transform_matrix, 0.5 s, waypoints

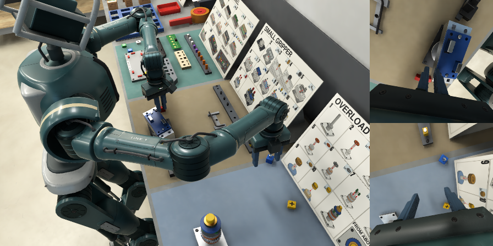R 568 -282 108, 0 -1 -100, 100 0 0, 63. L 308 86 100, 1 0 -100, -96 -26 -1, 12. Base. Camera 200 -889 938, 14 71 -69, 96 -26 -7
right matrix: 0.000 1.000 0.002 0.568 1.000 0.000 -0.007 -0.282 -0.007 0.002 -1.000 0.108; gripper: 0.063
left matrix: 0.262 -0.965 0.011 0.308 -0.965 -0.262 0.001 0.086 0.002 -0.011 -1.000 0.100; gripper: 0.012
base: 0.000 0.000 0.000

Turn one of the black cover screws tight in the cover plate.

right matrix: 0.000 1.000 0.001 0.568 1.000 0.000 -0.006 -0.282 -0.006 0.001 -1.000 0.108
left matrix: 0.312 -0.950 0.004 0.306 -0.950 -0.312 -0.003 0.084 0.004 -0.003 -1.000 0.099; gripper: 0.013
